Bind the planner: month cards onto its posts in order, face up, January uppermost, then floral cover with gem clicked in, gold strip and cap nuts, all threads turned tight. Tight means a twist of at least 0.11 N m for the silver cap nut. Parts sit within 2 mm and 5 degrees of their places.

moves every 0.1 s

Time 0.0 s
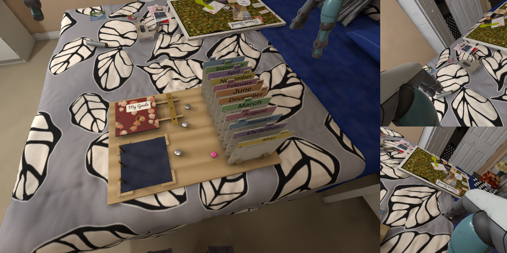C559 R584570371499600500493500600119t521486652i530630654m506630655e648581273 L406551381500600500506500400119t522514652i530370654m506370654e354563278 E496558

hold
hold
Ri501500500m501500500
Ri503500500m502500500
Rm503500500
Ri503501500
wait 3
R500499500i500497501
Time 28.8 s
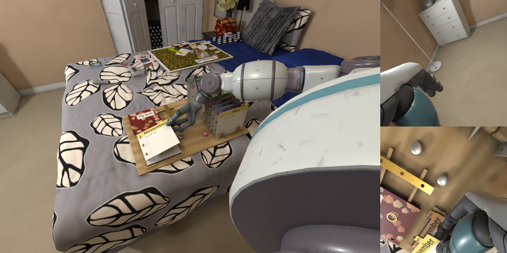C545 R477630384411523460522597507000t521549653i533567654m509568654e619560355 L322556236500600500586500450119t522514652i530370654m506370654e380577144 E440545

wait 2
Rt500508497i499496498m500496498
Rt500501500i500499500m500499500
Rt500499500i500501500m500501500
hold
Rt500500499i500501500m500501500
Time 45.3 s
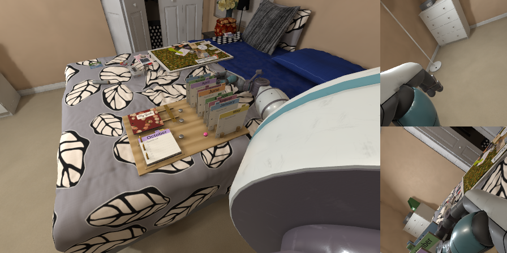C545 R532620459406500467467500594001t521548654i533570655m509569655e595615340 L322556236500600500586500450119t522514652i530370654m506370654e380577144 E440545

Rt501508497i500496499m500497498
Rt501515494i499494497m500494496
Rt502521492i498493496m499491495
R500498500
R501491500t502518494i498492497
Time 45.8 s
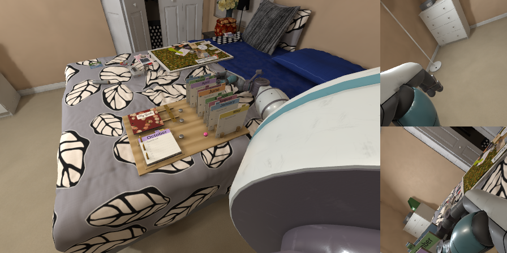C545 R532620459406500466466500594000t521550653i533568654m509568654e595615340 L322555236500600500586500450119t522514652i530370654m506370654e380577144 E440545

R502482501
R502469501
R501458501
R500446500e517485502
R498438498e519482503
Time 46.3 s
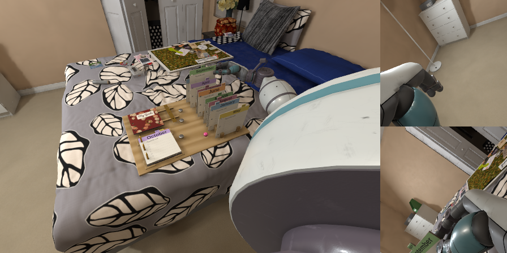C545 R533603460406500466466500594000t521550653i533568655m509568654e601611340 L322556236500600500586500450119t522514652i530370654m506370654e380577144 E440545

R491433495500500501500e518483502
R483435490e516485501
R475440484497500499500
R471450477493500496500
R473475467486501493500e524491486
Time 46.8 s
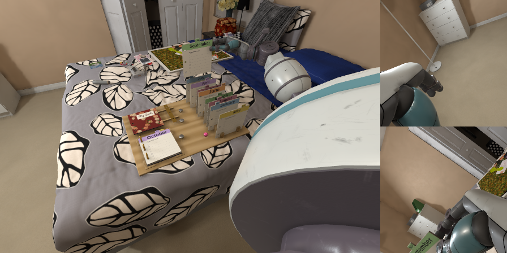C545 R524572453406501466466505594000t521550653i533568655m509568654e611602340 L322556236500600500586500450119t522514652i530370654m506370654e380577144 E440545

R476498459481502489500e529490479
R479514455477503487500
R478513454476503486500
R478516454475502486500
R477514454475502486500
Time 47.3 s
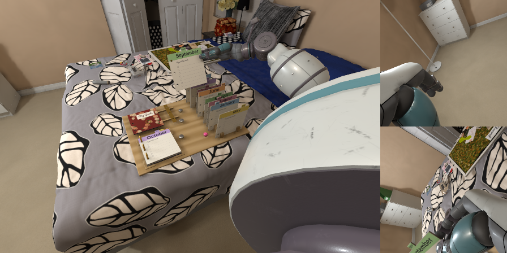C545 R511576431406509469476547585000t521550653i533568655m509568654e628590331 L322556236500600500586500450119t522514652i530370654m506370654e380577144 E440545

R477515455475502485500
R477515455476502485500e515461506
R477515455476501485500e510463510
R477515455475501486500e503468514
R476517455475502486500e498471517
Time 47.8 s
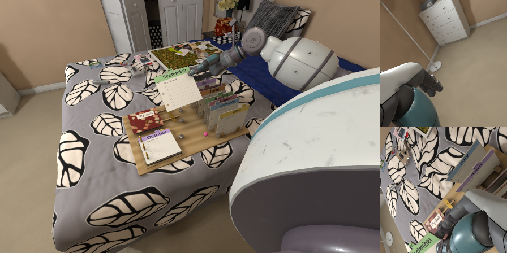C545 R501583410408518466494579561000t521550653i533568655m509568654e635572333 L322555236500600500586500450119t522514652i530370654m506370654e380577144 E440545

R474522456476502485500e493472522
R472533462478501486500e487474527
R469545469480501488500
R469554477483501490500
R471556483487501492500
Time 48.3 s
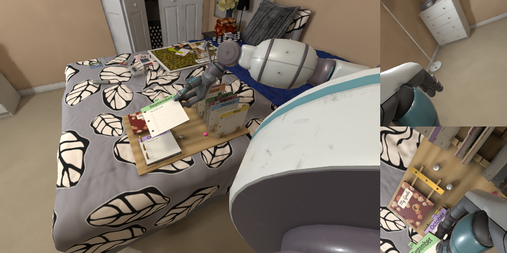C545 R485603389412525460517596523000t521550653i533568655m509568654e629560346 L322555236500600500586500450119t522514652i530370654m506370654e380577144 E440545

R478550489491500494500i498491496
R484541493494500496500e480487522
R490530496e486490515
R495522498e491494509
R499513499
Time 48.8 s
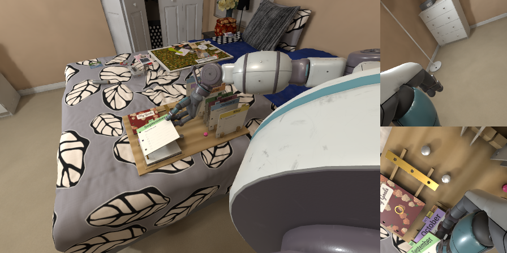C545 R477623385413526458523596513000t521550653i533568654m509568654e620555356 L322555236500600500586500450119t522514652i530370654m506370654e380577144 E440545

hold
hold
hold
hold
hold
R499499500
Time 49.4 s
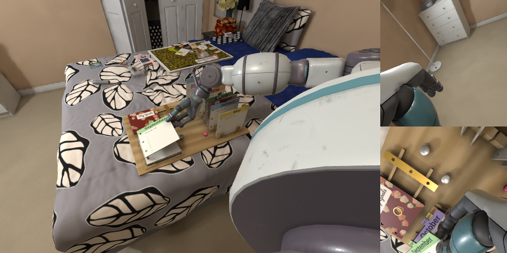C545 R477624385413527458523596514000t521550653i533568654m509568654e620555356 L322555236500600500586500450119t522514652i530370654m506370654e380577144 E440545

hold
hold
hold
R500502500497499502500
R499504500496498504500
R499506500
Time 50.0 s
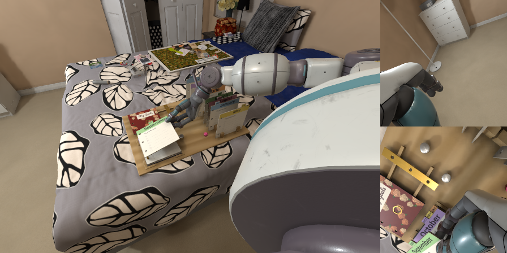C545 R477624384413523456520597511000t521550653i533568654m509568654e619555356 L322555236500600500586500450119t522514652i530370654m506370654e380577144 E440545

R500506500499499501500
R500506500499500500500
R500506500
R500507500
R501507500
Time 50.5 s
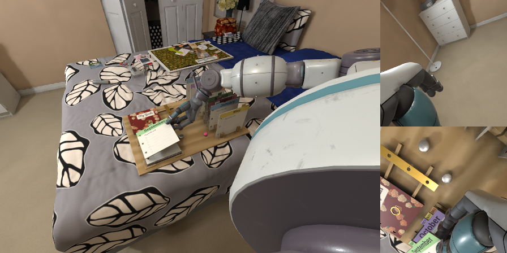C545 R477627384413522456519598510000t521550653i533568654m509568654e618555357 L322555236500600500586500450119t522514652i530370654m506370654e380577144 E440545

R500507500
R500506500
R500504500
hold
hold
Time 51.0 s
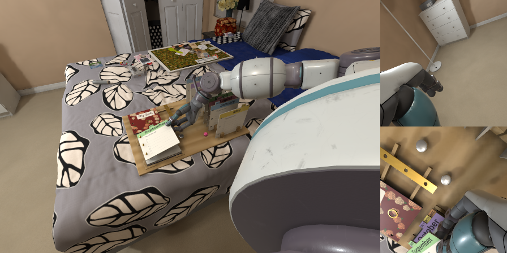C545 R477630384413522456519598510000t521550653i533568654m509568654e618555358 L322555236500600500586500450119t522514652i530370654m506370654e380577144 E440545

hold
Rt501509497i499496498m500496498
Rt499500500i500499500m500499500
Rt500499500i500501500m500501500
hold
Rt500500499i500501500m500501500
Rt500499500i500501500m500501500
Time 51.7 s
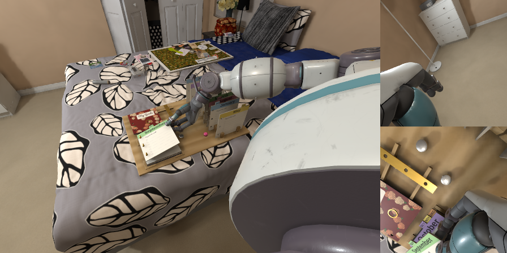C545 R477630384413522456519598510001t521548653i533570654m509570655e618555358 L322555236500600500586500450119t522514652i530370654m506370654e380577144 E440545

Rt500496500i500504500m500504500
Rm500504499
Rt500498500m500502500
Ri499500500
R500501500501500498500i500499500
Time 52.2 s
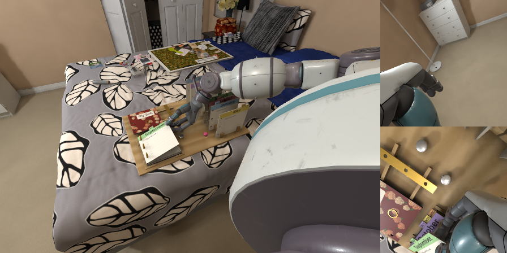C545 R477630384413522456519598510009t521544653i533574654m509574654e618555358 L322555236500600500586500450119t522514652i530370654m506370654e380577144 E440545

R501503501503501495500i500498500
R501504501505501491500
R501506502506501489500
R501506502506501488500
R503507502506502487500m500499500
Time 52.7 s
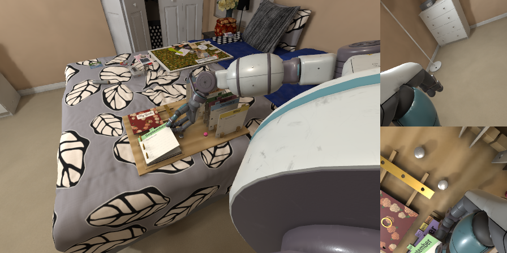C545 R478633385417538459534593517007t521545653i533572654m509573655e615552361 L322555236500600500586500450119t522514652i530370654m506370654e380577144 E440545

R504505503506501487500
R506505503506500488500
R508495504506500492500
R509479504506499498500e511503491
R511460504508498503500t500498500e524509480
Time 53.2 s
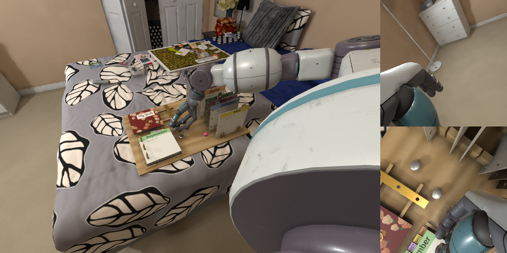C545 R482632387424554465548584526007t521545653i533572654m509572655e614550361 L322556236500600500586500450119t522514652i530370654m506370654e380577144 E440545

R514445504511497508500i501501500m500501500e532516470
R522438507513496511500e540524459
R532440511516494514500e543530449
R541446515519493516500e544534440
R549453518520493518500e542536433
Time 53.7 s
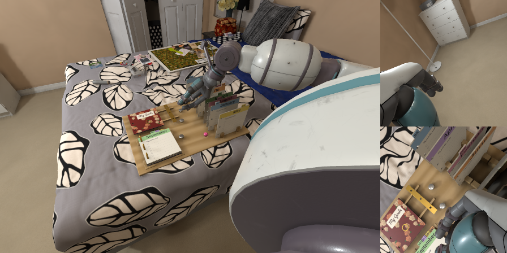C545 R494603392417547472529581550010t521543653i534573654m509573655e634562340 L322556236500600500586500450119t522514652i530370654m506370654e380577144 E440545

R555463520521493519500
R560473523521493519500
R564484525521493518500
R567494526520493518500
R568500527519494518500
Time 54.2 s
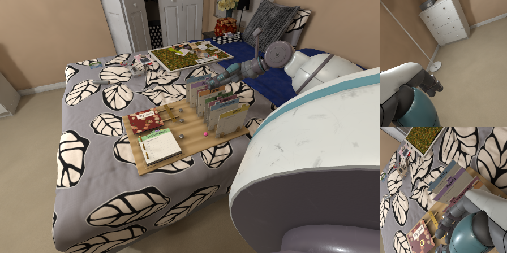C545 R525590404408530475499561579010t521543653i534573654m509573655e645584307 L322555236500600500586500450119t522514652i530370654m506370654e380577144 E440545

R568503528519494517500
R567506528519494517500
R565509527520494517500
R555522523520494517500
R538542516519493517500
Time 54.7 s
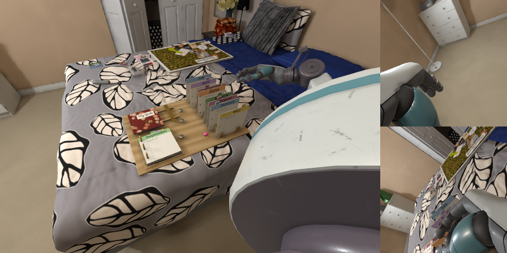C545 R557593417405512472476527593010t521543653i534573654m509573655e631611297 L322555236500600500586500450119t522514652i530370654m506370654e380577144 E440545

R519556509517494515500
R503559503513496512500
R495549499509497508500
R494535498506497505500
R496520499504498502500
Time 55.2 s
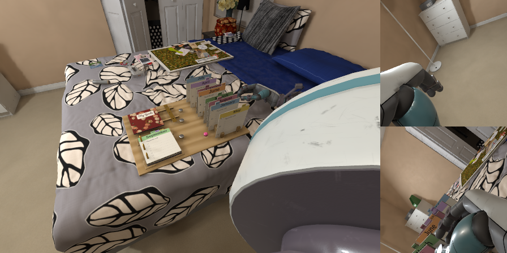C545 R561618418406500467467501594010t521543653i534573654m509573655e612629299 L322555235500600500586500450119t522514652i530370654m506370654e380577144 E440545

R498509500
R499502500500500500500
hold
hold
R493500496
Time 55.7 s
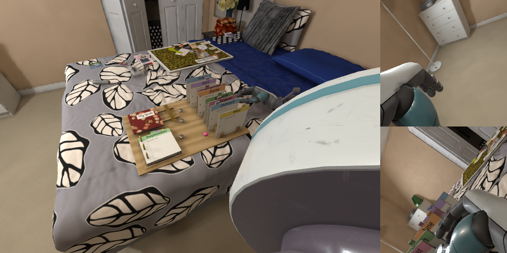C545 R560620418406499466466499594010t521543653i534573654m509573655e610630300 L322555236500600500586500450119t522514652i530370654m506370654e380577144 E440545

R486500493
R483500492
R486499493t501503500i500499500m500498500
R491500496t501506500i500496500m500495500
R495500498m500495500
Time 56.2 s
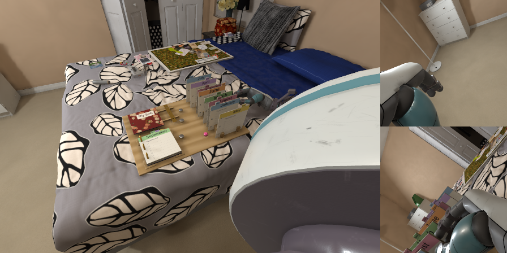C545 R554620415406500466466499594004t521546653i534571654m509570655e609632296 L322555236500600500586500450119t522514652i530370654m506370654e380577144 E440545

Rt500505500i500495500m500495500
Ri500495500m500495500
Rt500500499i500497500m500500499
Rt501508497i499498499m500497498
Rt501516494i498496497m500494496
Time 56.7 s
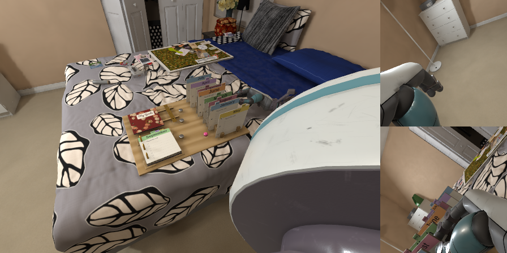C545 R553620415406499466466499594000t522548653i534567655m509568654e609633296 L322555236500600500586500450119t522514652i530370654m506370654e380577144 E440545

R500498500t502521493i498493497m499491496
R501491500t502519493
R502482501i498492497
R502470501t502517494
R501459500
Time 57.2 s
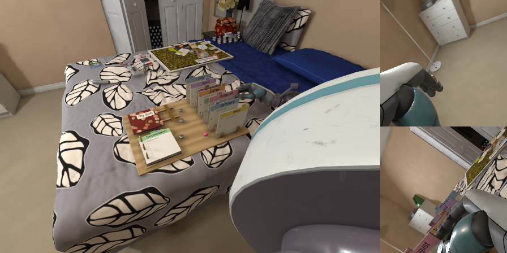C545 R554611415406500466466499594000t521550653i533568654m509567654e610631297 L322555235500600500586500450119t522514652i530370654m506370654e380577144 E440545

R500446500
R498437498e517483507
R491432495e517483507
R482434491e516483506
R473441488497500499500
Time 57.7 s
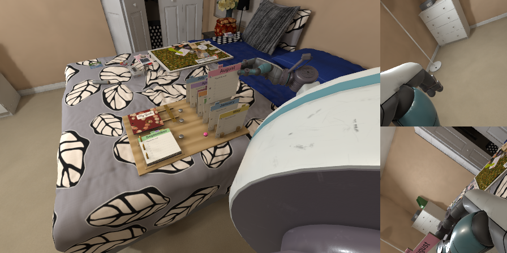C545 R549579413406500466466500594000t521550653i533568654m509567654e619623300 L322556236500600500586500450119t522514652i530370654m506370654e380577144 E440545

R467451486493501497500
R464476485486501493500
R462499485479501489500
R462513486476502487500
R462515487475502486500
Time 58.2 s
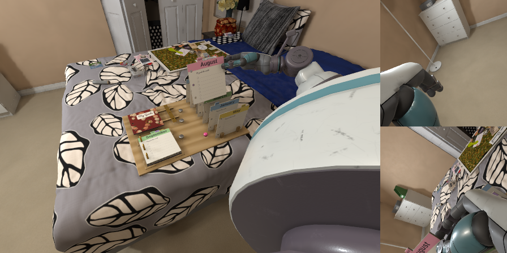C545 R530573405406506467471534589000t521550653i533568654m509567654e633607302 L322556236500600500586500450119t522514652i530370654m506370654e380577144 E440545

R462515487475502486500
R462515486475501485500e522445526
R462516486476501485500e515446532
R462515487476502485500e506450538
R462515487476502485500e499452542
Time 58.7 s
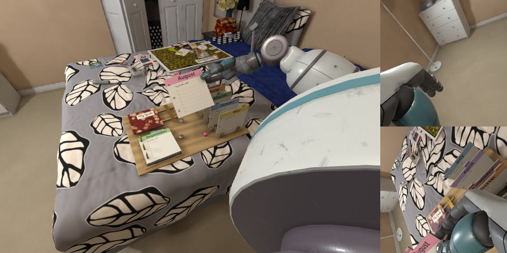C545 R511581398408514464486575565000t521550653i533568654m509567654e642581315 L322555236500600500586500450119t522514652i530370654m506370654e380577144 E440545

R461515487475502485500
R460518487475501486500
R460523487476501486500
R460535485478501486500
R461546484480501488500
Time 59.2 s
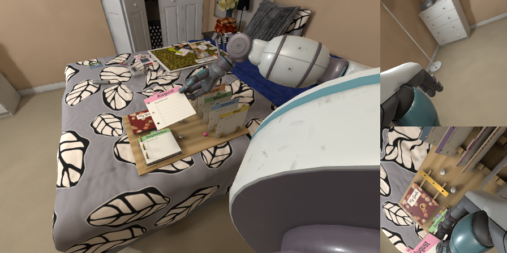C545 R492592392411520459506595532000t521549653i533568654m509567654e634562339 L322555236500600500586500450119t522514652i530370654m506370654e380577144 E440545

R465554485484501490500e471479539
R470556487488501492500e473480534
R478549489492500494500e476486527
R485539492494500497500e481489520
R491529496e487493513
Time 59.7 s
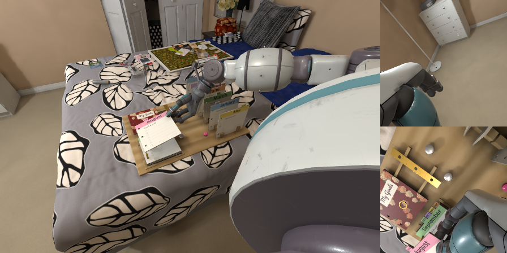C545 R478619385413521455518598510000t521549653i533568654m509567654e621553355 L322555236500600500586500450119t522514652i530370654m506370654e380577144 E440545

R496522498499501499500
R499511499
hold
hold
R500500500
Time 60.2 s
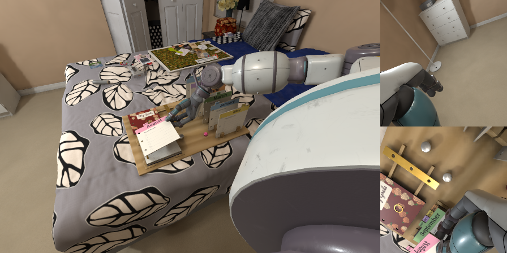C545 R477623385413522456519598510000t521549653i533568654m509567654e619552357 L322555236500600500586500450119t522514652i530370654m506370654e380577144 E440545

R500501500501500500500
R499502500502501499500
R499503501503501498500
R499504501
R500505501
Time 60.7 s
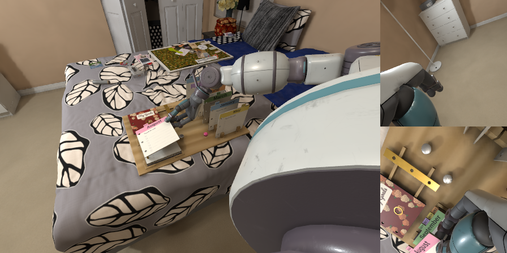C545 R477625385413525457521597513000t521549653i533568654m509567654e618552358 L322555236500600500586500450119t522514652i530370654m506370654e380577144 E440545

R501506500
R501507500
R500507500
R499507500
R500507499
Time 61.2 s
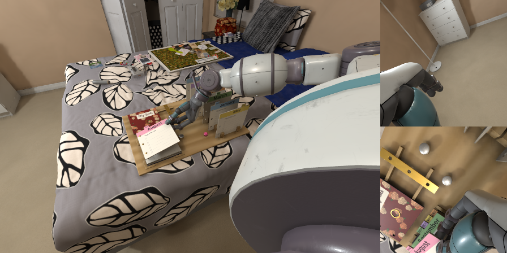C545 R477628385413525457521597513000t521549653i533568654m509567654e618552358 L322555236500600500586500450119t522514652i530370654m506370654e380577144 E440545

R500506499
R501504500
hold
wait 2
Rt501509497i500496498m500496498
Rt500501500i500499500m500499500
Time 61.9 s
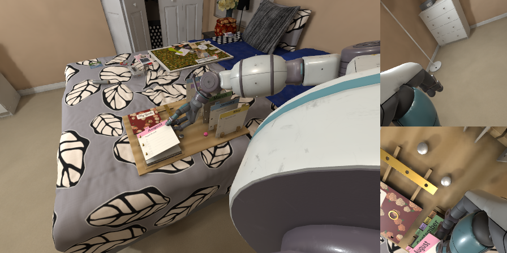C545 R477630385413525457521597513000t521549653i533568654m509567654e617552359 L322555236500600500586500450119t522514652i530370654m506370654e380577144 E440545

Rt500499500i500501500m500501500
hold
Rt500500499i500501500m500501500
Rt500499500i500501500m500501500
Rt500497500i500504500m500504500
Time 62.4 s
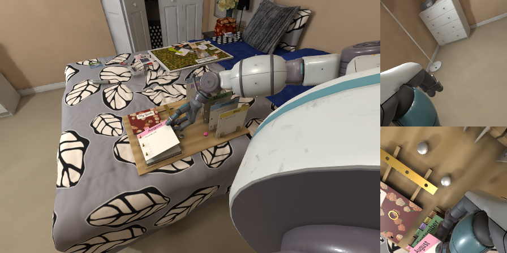C545 R477630385413525457521597513002t521547653i533570654m509570655e617552359 L322555236500600500586500450119t522514652i530370654m506370654e380577144 E440545

Rt500496500
Rt500498500i500502500
hold
R500501500501500498500i500499500
R500503500502501494500
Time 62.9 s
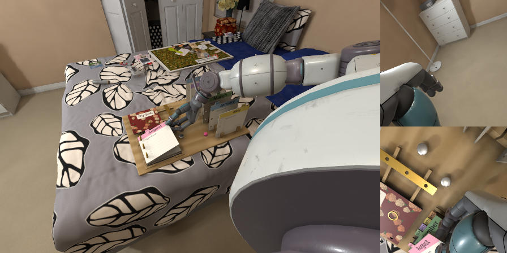C545 R477630385413526457523596514008t521544653i533573654m509573655e617551359 L322555235500600500586500450119t522514652i530370654m506370654e380577144 E440545

R501505501503501491500m500499500
R501506501504501489500
R502507502505501488500
R503507502505501487500
R505505502505501488500
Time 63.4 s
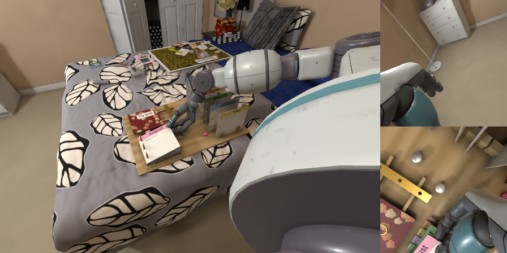C545 R479634386420546462542589520007t521544653i533572654m509572655e613548362 L322555236500600500586500450119t522514652i530370654m506370654e380577144 E440545

R507502503506500489500
R509491504506499493500
R509473504507498499500t500499500m500501500e516503488
R510455505509498506500i500501500e526507478
R513443508511497509500e534512470
